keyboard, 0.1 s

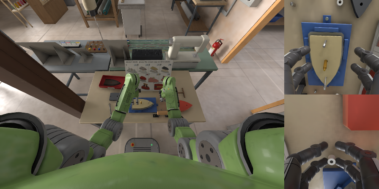R 193 792 410, 0 100 0, 2 0 -100, 12, tips 18 -14 146, 18 14 146, -18 13 146, -18 -15 147. L -58 716 373, 1 100 0, -3 0 100, 83, tips 19 50 147, 18 -48 148, -18 -48 147, -18 48 147. Base. Head 0 60. Camera 826, 0 87 50, 100 0 0

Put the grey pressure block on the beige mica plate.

R> x1 L> a22 f3 w9 z12
